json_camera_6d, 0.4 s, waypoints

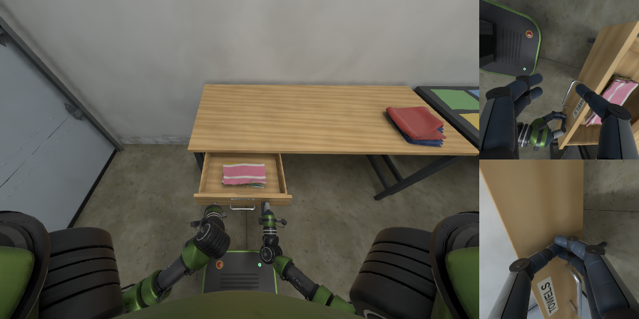R 133 236 841, 0 -41 91, -3 91 41, 0, tips 0 -3 143, 12 2 146, -12 2 146. L -89 256 674, 0 43 90, -21 -88 42, 51, tips 0 35 146, 12 -33 147, -12 -33 147. Base. Head 0 54. Camera 1534, 0 -58 -81
{"right": {"position": [0.133, 0.236, 0.841], "rotation": [0.999, 0.027, 0.018, -0.032, 0.910, 0.413], "gripper": 0.000, "thumb": [0.000, -0.003, 0.143], "index": [0.012, 0.002, 0.146], "middle": [-0.012, 0.002, 0.146]}, "left": {"position": [-0.089, 0.256, 0.674], "rotation": [-0.977, 0.194, -0.089, -0.213, -0.882, 0.420], "gripper": 0.051, "thumb": [0.000, 0.035, 0.146], "index": [0.012, -0.033, 0.147], "middle": [-0.012, -0.033, 0.147]}, "base": [0.000, 0.000, 0.000], "head": [0.001, 0.950]}

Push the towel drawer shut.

{"right": {"position": [0.133, 0.186, 0.878], "rotation": [0.999, 0.027, 0.018, -0.033, 0.910, 0.413], "gripper": 0.000, "thumb": [0.000, 0.001, 0.142], "index": [0.012, -0.002, 0.144], "middle": [-0.012, -0.002, 0.144]}, "left": {"position": [-0.089, 0.256, 0.674], "rotation": [-0.977, 0.194, -0.089, -0.213, -0.882, 0.421], "gripper": 0.051, "thumb": [0.000, 0.034, 0.146], "index": [0.012, -0.033, 0.147], "middle": [-0.012, -0.033, 0.146]}, "base": [0.000, 0.000, 0.000], "head": [-0.002, 0.950]}
